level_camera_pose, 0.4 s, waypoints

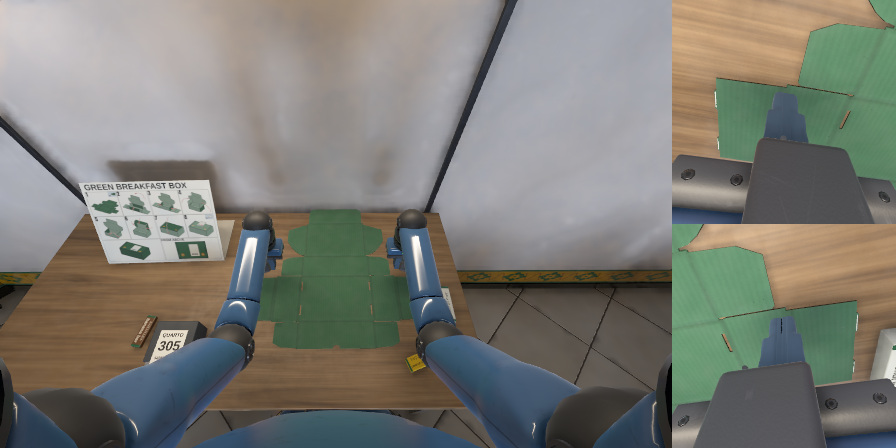R 205 806 460, 0 100 0, 100 0 1, 0. L -214 806 456, 0 100 0, 100 0 0, 0. Base. Camera 880, 0 79 62, 100 0 0
R551702365500600500600500501000 L447702364500600500600500500000 B500500500

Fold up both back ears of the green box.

R551705366500600500600500501000 L446705366500600500600500500000
